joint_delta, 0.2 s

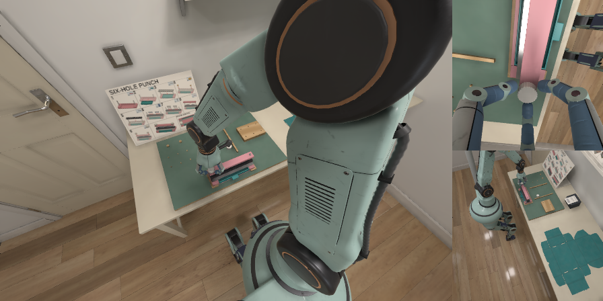R joints -17 10 128 -5 34 -137, 330 108 900, 0 0 -100, -93 37 0, 35, tips 0 -26 147, 22 13 147, -22 13 147. Torso joints 233. Base. Head -26 56. Camera 39 179 1469, 51 -25 -83, -44 -90 0

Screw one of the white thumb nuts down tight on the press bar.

R498498503494495266501t500500500i500500500m501500500 B500500500
